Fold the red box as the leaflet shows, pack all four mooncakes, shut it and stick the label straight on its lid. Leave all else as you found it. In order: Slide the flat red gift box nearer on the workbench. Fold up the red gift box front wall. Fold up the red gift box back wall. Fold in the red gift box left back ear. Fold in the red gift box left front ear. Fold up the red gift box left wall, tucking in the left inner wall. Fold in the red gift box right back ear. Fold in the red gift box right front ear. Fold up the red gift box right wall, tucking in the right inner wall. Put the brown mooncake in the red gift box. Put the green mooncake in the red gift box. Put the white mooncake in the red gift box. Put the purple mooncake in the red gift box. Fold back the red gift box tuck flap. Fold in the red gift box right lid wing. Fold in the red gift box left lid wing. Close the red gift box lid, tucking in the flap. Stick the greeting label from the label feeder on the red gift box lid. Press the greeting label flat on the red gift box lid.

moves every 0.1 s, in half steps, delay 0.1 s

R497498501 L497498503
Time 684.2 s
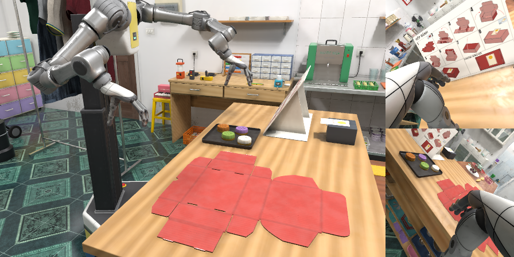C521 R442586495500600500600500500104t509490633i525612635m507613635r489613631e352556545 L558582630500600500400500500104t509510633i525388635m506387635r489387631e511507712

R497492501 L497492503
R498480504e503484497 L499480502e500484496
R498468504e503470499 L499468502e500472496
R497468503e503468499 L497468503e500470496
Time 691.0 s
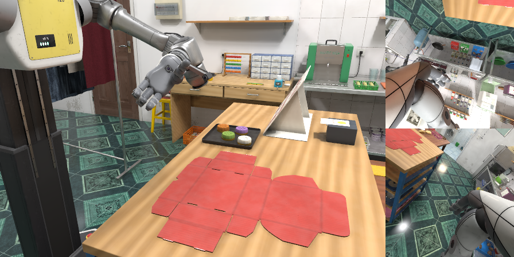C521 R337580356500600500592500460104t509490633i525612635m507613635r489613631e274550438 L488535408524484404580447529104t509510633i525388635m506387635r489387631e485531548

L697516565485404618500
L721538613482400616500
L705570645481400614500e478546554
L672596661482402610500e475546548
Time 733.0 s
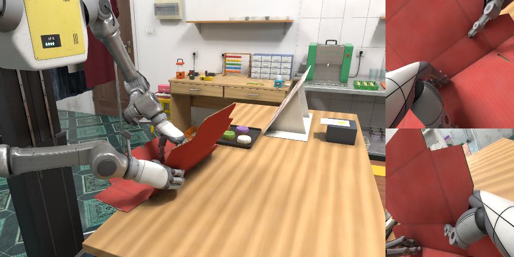C521 R485614456536545581586517452000t519552628i524568634m506564632r489568631e358576412 L481625496503600498414503551103t509506633i525389635m505385635r489387631e433578594

Rt500517492i498482494r500498500
R501500503t501518491r500498500 Lm502503500
Rt501518491i498481493m500497499
Rt501518491i498480493m500496499 Lm501503500
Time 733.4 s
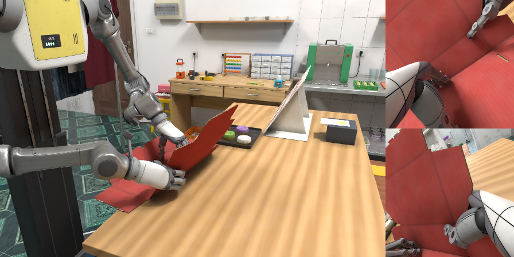C521 R486615455537545581585518451000t519553629i524568635m506563632r489565631e359576413 L481625495503600498414503551103t509506633i525389635m506385635r489387631e433578594

Rt500518491r500499500
Rt500518491 Lm500503500
R498500504t500519490i499479492m500495498r500499500
Rt500519490r500499500 Lm500503501
Rt500519490
Rt500519490
Rt500519490
Rt500519490
Rt500519490
Rt500519490 Lm499502500
Rt500519490
Rt500519490
Rt500519490
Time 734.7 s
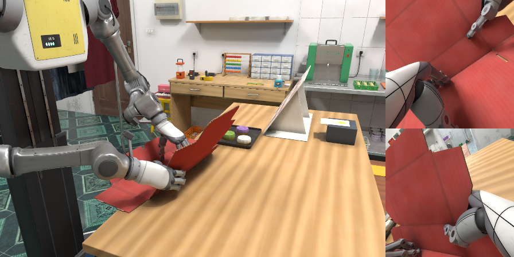C521 R486615455537546581585518451000t519553629i524568635m507562633r489563631e359577413 L481625495503600498414503551102t509506633i525389635m506388635r489387631e433578594

Rt500519490
Rt500519490 Lm500502501
Rt500519490
Rt500519490
Rt500519490
Rt500519490
Rt500519490 Lm500501500
Rt500519490
Rt500519490
Rt500519490
Rt500519490
Rt500519490
Rt500519490
Rt500519490
Rt500519490
Rt500518490
Rt500518490
Rt500518490 Lm499501500
Rt500518490
Rt500518490
Rt500518490i498478491
Rt499518490
Rt499518490
Rt499518490 Lm500500501
Rt499518490
Rt499518490
Rt499518490
Rt499518490
Rt499518490
Rt499518490
Rt499518490
Rt499518490
Rt499518490
Rt499518490 Lm500500499
Rt499518490
Rt499518491m499496499
Rt499518491
Rt499518490
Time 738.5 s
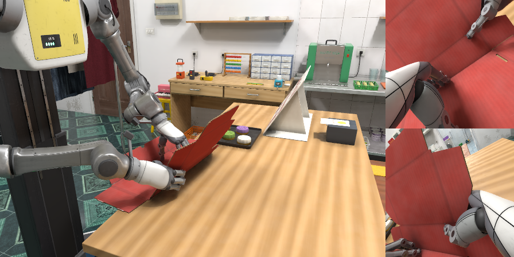C521 R486615455537546581585518451000t519553629i525568635m506562633r489563631e359577413 L481625495503600499414503551102t509506633i525389635m506387635r489387631e434578594

Rt499518490
Rt499518490
Rt499518490 Lm501500501
Rt499518490
Rt499518491
Rt499518491
Rt499518491
Rt499518490
Rt499518490
Rt499518490
Rt499518490
Rt499518491 Lm500499500
Rt499518491 L493502495
Rt499518491 L486502478500502500500
Rt499518490 L479502464500504500500
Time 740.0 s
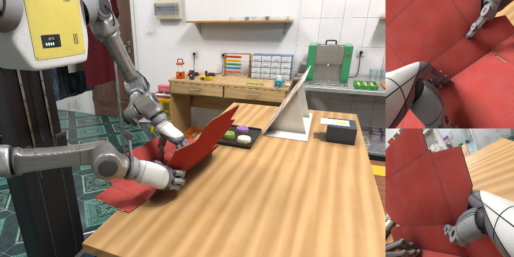C521 R486615455537546581585518451000t519553630i525568635m506562634r489563631e359577413 L481625495503600499414503551103t509506633i525389635m506387635r489387631e433578594

Rt499518490 L476502459500504500500
Rt499518490 L476504459498504499500m500501500
Rt499518491 L476504461498504499500
R499500502499498497500t498518491 L479504464e502508470
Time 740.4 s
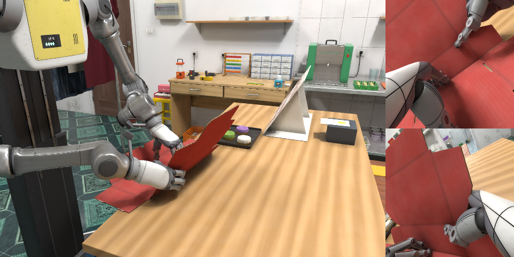C521 R486615455537546581585518451000t519553629i525568635m506562634r489563631e359577413 L477625486503600499416503554103t509507633i525389635m506387635r489387631e433580587

R499498497495496496500t498518491 L488504473m501501500
R500498491494496493500t498518490 L494504478498496499500
R499496487493494490500t498518490 L498504479500494500500
R498496484494492489500t498518490 L498504475500494500500i501496499m502499500
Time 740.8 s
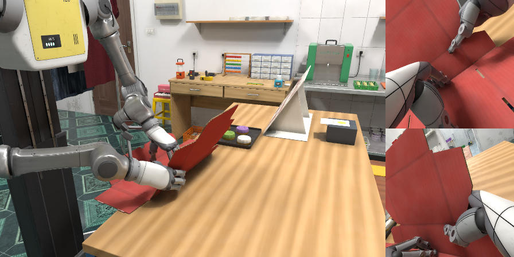C521 R486614454537546581587514452000t519553630i525568635m506562634r489563631e359576411 L475625481503600498415504553101t509507633i524391636m506388635r489387631e433581582

R499494482492492488500t498518490 L498504471498492499500
R497496481490490487500t498518491 L498504471498492499500i502495498
R496496483491490485500t498518491 L498504469500490500500m500498500
R497496481491490485500t498518491 L500504470500490500500i502494498
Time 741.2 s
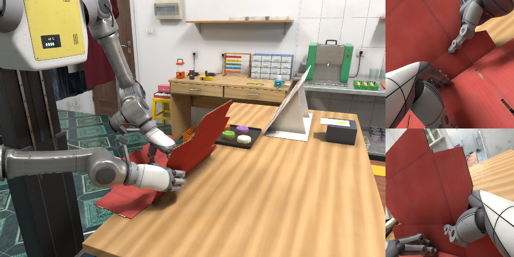C521 R486614450536547581590503457000t519553630i525568635m506562634r489563631e360572405 L475625475503600498412504548101t509507633i524390635m508389635r489387631e431583575

R495496481492490488500t498518491 L500504470498492499500
R495496482492490488500t498518491i497477491m501496498 L499504471498492499500
R496498485492492488500t498517491 L501504474500492500500i501494498m500497500
R496498485494492489500t498517490 L502504477500492500500i501494498
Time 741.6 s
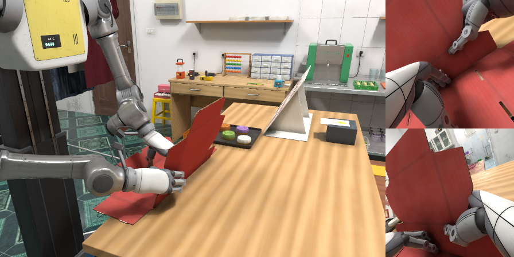C521 R485613446536547581593493463000t519553630i524569635m506562634r489563631e362567398 L475625469503600499410504542102t509507633i525389635m507389636r489387631e430584567

R496498489495494491500t498517490 L502504481498494499500i501494498m500496500
R496498494495496496500t498517490 L501504487498496499500
R496498498496496498500t498517491 L501504494i501493497m499496499
Rt497517491
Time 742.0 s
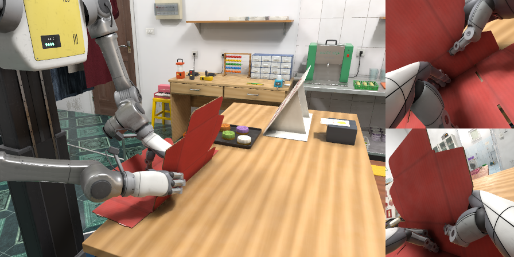C521 R485613443536547581593487466000t519553629i523569635m507562634r489563631e363564394 L475625466504600499408504539102t509507633i525389635m507388636r489387631e429584562

R498500504t497517491
Rt497517491 Li500498500
R498500504499500502500t498512494i499483494m500497498 Li500501501m499496499
R498500504503504508500t499504499i500495499m500499500 Li500502501
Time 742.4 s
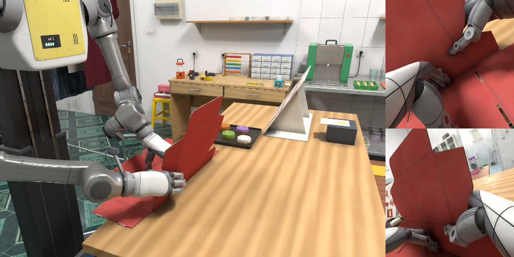C521 R485613443536547581593487467000t519553630i523569635m507562634r489563631e364563393 L475625466503600499408504539102t509507633i525389635m507388636r489387631e429584562

R497498501505508513500t500499500i500501500m500501500 Li500500499
R497498501507508518500r500501500 Li500499500
R498498499509508519500t500499500m500500499r500502500 Lm499495498
R500496500511508525500t500499500i500500499m500500499 Li500499500
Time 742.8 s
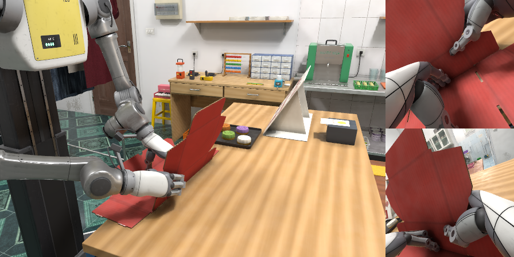C521 R485613443535546581592498462001t519552630i523572636m507565634r489563631e362564394 L475625465503600499408504539103t509507633i525389635m506388636r489387631e429584562

R501494503512506532500t500499500r500502500 Li500498499
R503494503513504534500m500498499
R503496503515504535500i500498500m500496499 Lm500497500
R501500503515504535500 Li500495498
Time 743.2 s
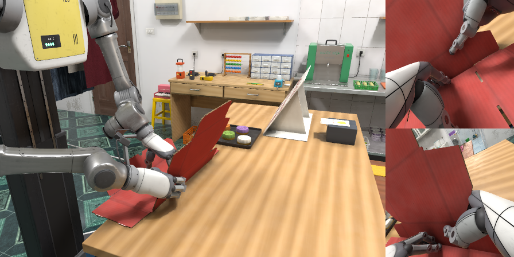C521 R485613442529545585588522459004t519551630i523573635m507569635r489566631e365562391 L475625465504600499408504539102t509507633i525391636m506386634r489387631e429584562

R498504505511504529500t498489504i501501500m499500500
R492508509503504512500t498491505 Li500494498m500497500
R487510510495504496500i501502500m499500500 Li500496499m500497500
R487508510491504485500t500500501i501501500m500499500r500498499
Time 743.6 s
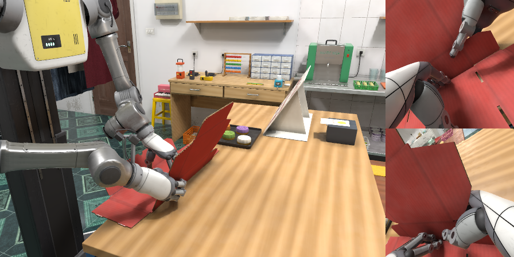C521 R485614442525543586583536458014t517542634i524573635m506571635r489569632e368559389 L475625465503600499408503539103t509508633i524390636m506387635r489387631e429584562

R489504510492504483500t501504500m500499500 Li500496499m500498500
R491502511493504486500t500505498i500497499m500497499
R493502510494502489500t501515494i499490498m500494498r500496499 Li500496499
Rt503525487i498483495m500490496r500495498 Li500495498
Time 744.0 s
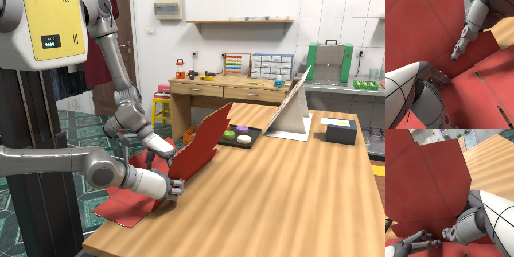C521 R484614443532545583585524454011t518546633i525575635m507572636r489569632e362565395 L475625465503600499408503539103t509507633i525390636m506387635r489387631e429584562

Rt503527485i498480494m500488496r500494498
Rt501519489m499490496r500495498 Li500494498
R496500505500500500500t501518490
Rt501518489 Lm500498499
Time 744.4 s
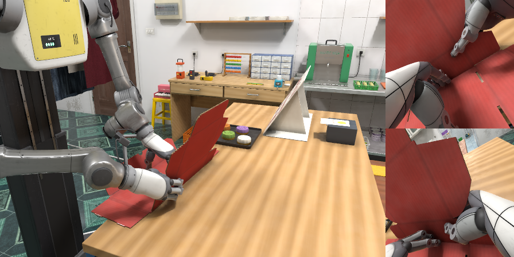C521 R484615443533546583586522453000t520557629i524571635m506569635r489567631e361567397 L475625465503600499408504539103t509507633i525390635m506387636r489387631e429584562

Rt501518489
Rt501518489i498482494m500490496 Li500493497
Rt501518490
Rt501518490 Lm500498500
R492500508496500494500t501518490 Li500494498
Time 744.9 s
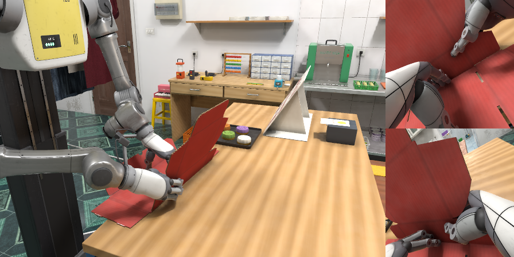C521 R484615443533546583586522453000t520557629i524571635m506569635r489567631e360567397 L475625465503600499408503539103t509507633i525389635m506387635r489387631e429584562

R486500511490500483500t501518489 Li500495499
R483500514488500477500t500518490r500496499 L501504503
R481502513486500476500t500518490 L498504504i500494498
R483506514486500476500t500518490 L498504504
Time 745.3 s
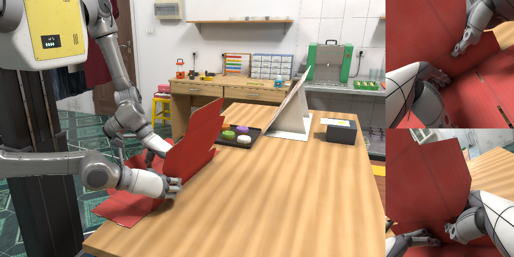C521 R482615444538547580587510452000t520557629i524571635m506569635r489566631e356570402 L474625466504600499408504539102t509507633i525389635m507389636r489387631e429584562

R482512516486500476500t500517490 L498506504
R483516514488500477500t500517490i499480493 L498506504m500495499
R485518515489500480500t500517490 L498506505
R488518512492500488500t500516490 Li500496498m500493498
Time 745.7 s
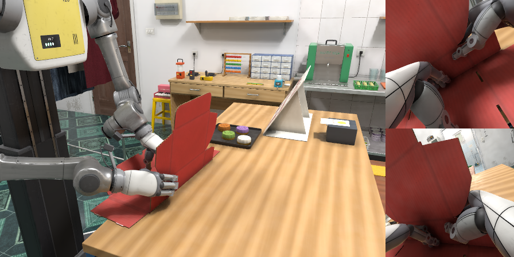C521 R480615445547547575587489452000t520558629i524572635m506569635r489565631e350575410 L474625466504600499408504539100t510505633i525388635m507390636r489387631e428584562

Rt501518489i497481494 Lt500501500i500499500
R494516508t501517490 Li501500500m499492498
Rt501517490 Lm499491499
Rt501517490
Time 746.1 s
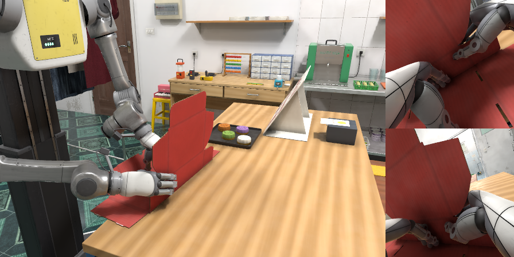C521 R479616445551546573586481452000t520559628i524573635m506569635r489565631e349577413 L473625466504600499408504539099t510503634i525387635m507390636r489387631e428584562

Rt501516490 L500498504m499491498e507498503
Rt501516490 L498480510i499500500m499491498
Rt501516490r500497499 L502456521497502501500t500497501i499505501m499501499r500503500
Rt501516490 L509440534496510505500i499507501m500506500r500505500
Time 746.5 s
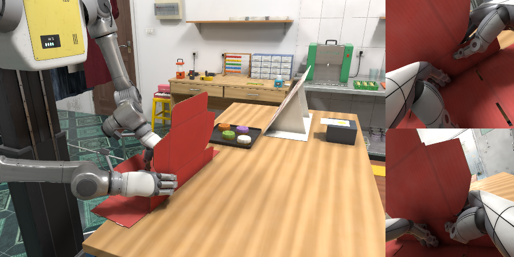C521 R480616445551546573586481452000t521559628i524573635m506569635r489565631e349577413 L473623467503600499408504539102t510504634i525387635m506385635r489387631e429584563

Rt501516490 L514438548495518507500t500497500i500506500r500505500
Rt501516490 L514436552493520506500i500504500m501506501r500505500e538484563
Rt501516490i499479493m500493497r500499500 L512448542493516506500m500506500r500504500
Rt501516490 L507472523t500490501i500506501m500504500r500503500
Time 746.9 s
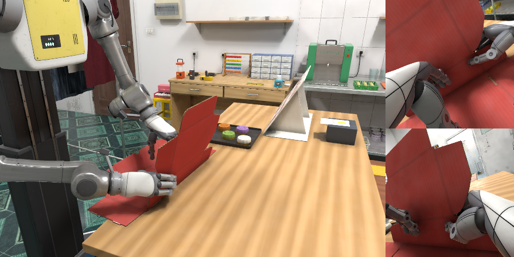C521 R479616446550546573586482452000t521560628i523574635m506567634r489562630e348577413 L475611475500600495413502548091t510501634i525395635m506392635r489393631e434582574

Rt501516490 Lt500501500i500501500m500501500r500501500
Rt501516490r500501501 L500498500502502501500t499500500m500501500r500501500
Rt500516491 Lt499505499
Rt500516491r500502501 L499498502500500500500
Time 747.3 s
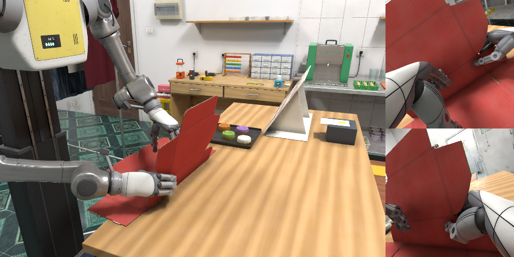C521 R479616446550546574586482453000t521560628i523574635m507567634r489562630e348577413 L476607478498600494415501552086t510499634i525398636m506395635r489395631e436581577

Rt500516490r500502500 L498508505t499505500i500496500m500497500r500497500
Rt500516490r500502500 L496526509503498497500t499508500i500493500m500493500r500493500
Rt500516490r500500499 L497542512t499508499i500495500m500492500r500492500
Rt500515490r500497499 L497546512504500495500i500495499r500494500
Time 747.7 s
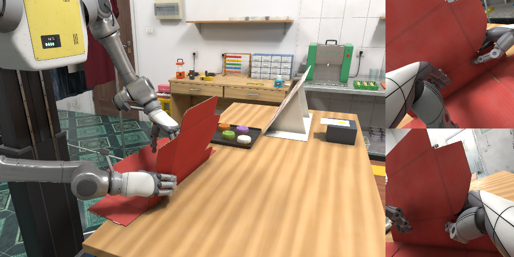C521 R479616446550546574586482453000t521560628i523574635m507567634r489565631e348577413 L476610479498600495414501552097t509505634i525392636m506393635r489392631e435581578

Rt500515491 L498546514504500495500
Rt500515491 L496546514506498496500m500499500
Rt500516491r500501500 L497540512
Rt500516491r500502501 L498530505
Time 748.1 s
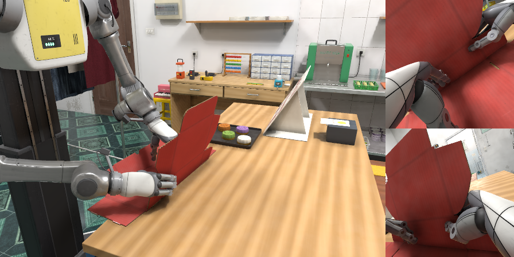C521 R479616446550546573586482453000t521560628i523574635m507567634r489562630e348577413 L476620481501600499414502551104t509510633i525388635m506388635r489386631e432582580

R496508505t500516491r500501501 L498524504
R496504505t500516490r500499500 L499522502e501498503
R497502503499498502500t500516490r501500500 L500516500
R499502502499496502500t500516490r500502500 L500512500500496500500
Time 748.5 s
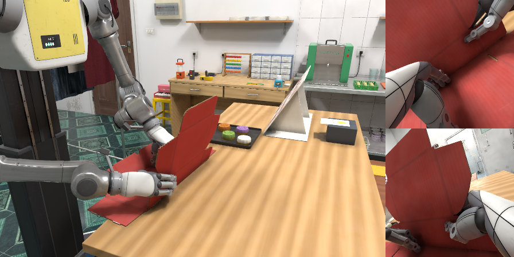C521 R479616446550546573586483453000t521560628i523574635m507567634r489563631e348577413 L476625481502600499414502551104t509510633i525388635m506388635r489386631e430582580

R504502500499492502500t500516490r500502500 L501512498501492503500
R510500498499490502500t500516490i500479493r499500500 L502512496501490503500m500498501
R512500499500488500500t500516490r500497499 L502512495501488503500
R513500499498488499500t500517490m500494498 L502512495501488503500t500497501m500496501
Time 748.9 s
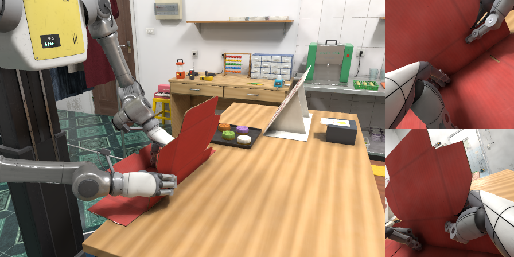C521 R480616446546546576588483456000t520559628i523574635m507567634r489564630e352574408 L476625481503600499412503547104t509512632i525388635m507390635r489386631e429583579

R513498499497488501500t500517490r500499500 L502512495500488504500
R511498500497488501500t501517489 L502512496500490504500m500495501
R506500501498492499500t501518489r500502501 L501512498501492503500t501496501
R498504505498496495500t501518489
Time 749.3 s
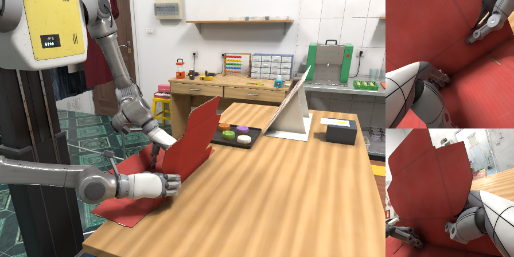C521 R482616445540546579592483464000t520558628i524574635m507567634r488562630e359569400 L477625479503600499408503540104t509512632i525388635m506388635r489386631e427584575

R490506507495498491500t501517489 L497512501t501495501
R488510508493498490500t501517490 Lm500495501
R488514508t501517490 Lt501494501
R490516507t501517490
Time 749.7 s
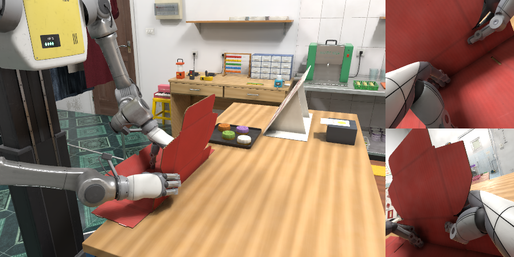C521 R481616446542546579591477465000t521559628i524574635m507567635r489564631e358569400 L477625479504600499408504539104t509511632i525388635m507388636r489386631e427584574

R493516506t500516491i498477493 Lm500496500
Rt500515491m499492497
Rt501515491i498478493m499491496
Rt501515491
Rt501515491
Rt501515491
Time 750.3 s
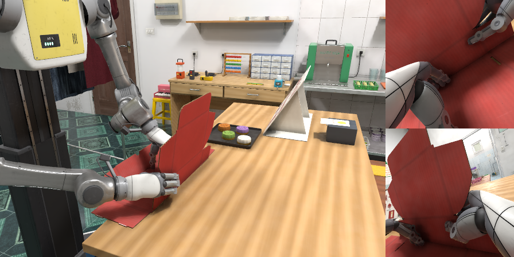C521 R480616446542545578591475466000t521561627i524575635m506568634r489564631e357570401 L476625479503600499408503539104t509510632i525388635m506387636r489386631e427584574

Rt501515491
Rt501515491 Lm501497500
Rt501515491
Rt501515491 Lm501497499
Rt501515491
Rt501515491
Rt501515491
Rt501515491 L500512500499500502500m500497501
